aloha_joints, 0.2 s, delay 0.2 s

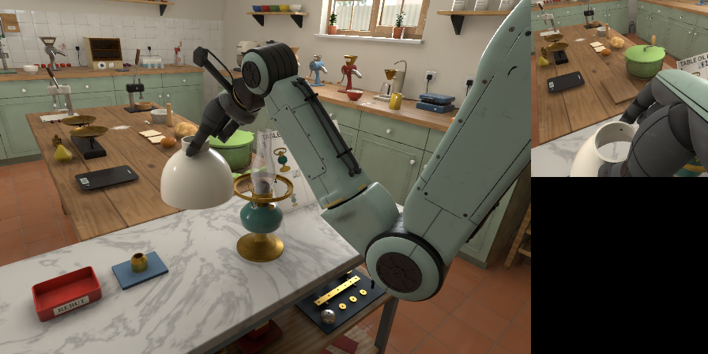R joints -18 7 130 -13 -88 63, 603 149 383, 38 47 -80, 78 -62 0, 32, tips 19 21 149, 19 90 150, 8 54 76, -14 52 67. Torso joints 796. Camera -26 415 614, 74 -53 -41, -56 -82 4
[-0.309, 0.119, 2.272, -0.236, -1.532, 1.106, 0.28, 0.019, 0.021, 0.149, 0.019, 0.090, 0.150, 0.008, 0.054, 0.076, -0.014, 0.052, 0.067, 0.796]

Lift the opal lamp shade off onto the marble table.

[-0.307, -0.023, 2.094, -0.251, -1.218, 1.188, 0.14, 0.022, 0.054, 0.140, 0.024, 0.058, 0.141, 0.008, 0.054, 0.076, -0.014, 0.051, 0.068, 0.796]
